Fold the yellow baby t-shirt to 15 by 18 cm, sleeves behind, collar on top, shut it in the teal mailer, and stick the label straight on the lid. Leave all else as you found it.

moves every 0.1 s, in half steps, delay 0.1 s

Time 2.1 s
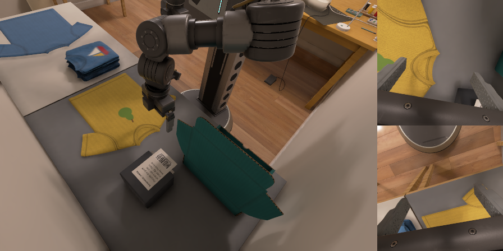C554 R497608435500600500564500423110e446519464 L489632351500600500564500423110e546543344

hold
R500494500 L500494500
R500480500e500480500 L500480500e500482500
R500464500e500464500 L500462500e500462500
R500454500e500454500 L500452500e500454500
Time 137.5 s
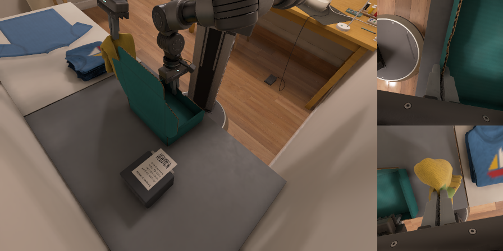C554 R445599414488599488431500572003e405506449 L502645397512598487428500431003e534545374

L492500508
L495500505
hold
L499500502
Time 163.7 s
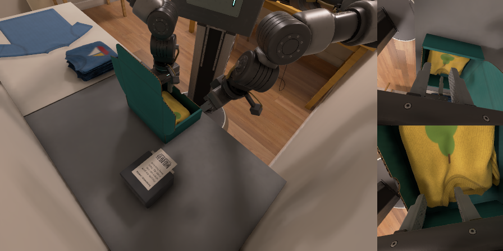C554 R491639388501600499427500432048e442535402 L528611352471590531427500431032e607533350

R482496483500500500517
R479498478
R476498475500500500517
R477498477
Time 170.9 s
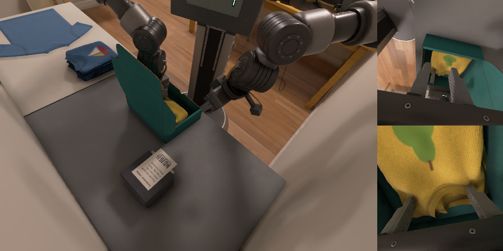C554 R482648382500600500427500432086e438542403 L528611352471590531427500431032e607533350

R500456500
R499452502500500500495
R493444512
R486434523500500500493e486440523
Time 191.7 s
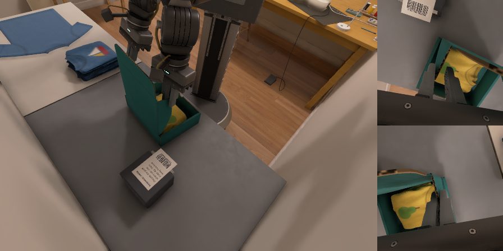C554 R462604384473594480439499579002e450510441 L498604346492599489422500563013e549531400

R499496502500486500527 L499500502500500500497
R499494504500484500500
R498492508500482500516 L500500500500500500497
R497488510500482500500
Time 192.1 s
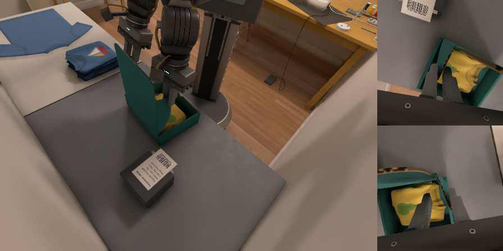C554 R462603384475594477431500573036e448509443 L498604346492599489422500563005e549531400

R495486509499484498496 L500500500500500500497
R494480509497492487500
R491474512494500476500
R486468515493506471500
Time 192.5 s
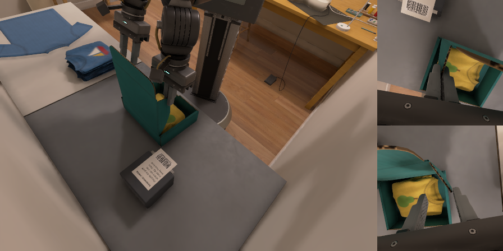C554 R461600386483595473425505566039e442507447 L498604346491599489422500563002e549532400

R481466516495508472496
R482468512495508472500 L500500500500500500506
R484476512494506469496
R489494510490500468500
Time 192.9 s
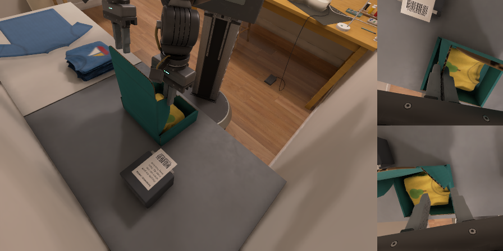C554 R458593389501595469432523570031e428507459 L497604346491599489422500563002e549532400

R487510509488496468496e431544556
R490524506487494465500e434554555
R493532504485492465496
R495532503485492465500
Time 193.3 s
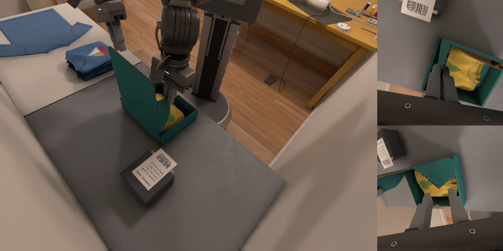C554 R456596391525589461439546564023e414516471 L498604346492599489422500563002e549532400

R499530502484494467496
R505528497483496473500
R510528492483498479496
R514528487484500483500
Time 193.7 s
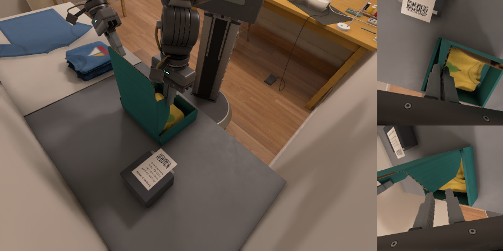C554 R456601390545575452448566555016e403530480 L497604346491599489422500563002e549532400

R514530485487500486496
R512528487492500490500 L501500498502498501500
R511526490499500496496
R510522492502500499500
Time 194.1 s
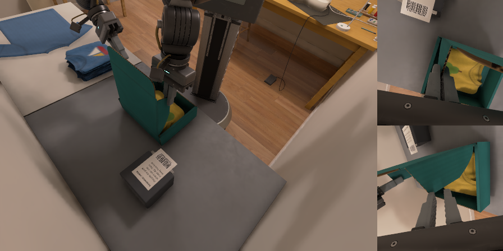C554 R459602388552564444455577546012e400539483 L497605346491599488422500563003e550531400

R510520492502502499497
R509518490
R511502489502500501497
R510498492
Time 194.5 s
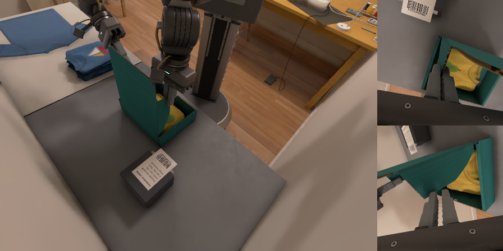C554 R461605386553564444457577547002e400541482 L498604346491599489422500562002e550531400

R508498494
R505500495
hold
hold
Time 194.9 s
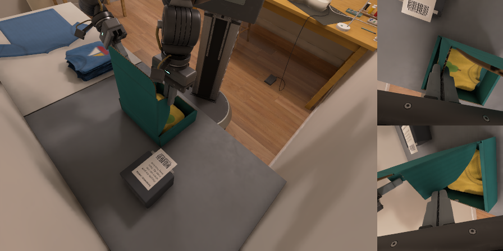C554 R462605385553564444456577547001e401541479 L498604346491599489422500562002e550531400

hold
hold
hold
R503502503 L505506503498500501500
R508504508 L507506506495500505500
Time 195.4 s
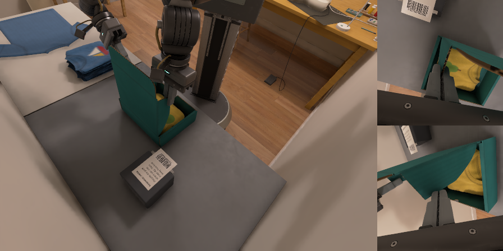C554 R462605385553564444456577547001e401541479 L498604346491599489422500562002e550531400

R512504509 L510504509492500508500
R512506509 L512504509492500508500
R512506509 L511506511491502510500
R513508514 L511506513489502511500e564498463
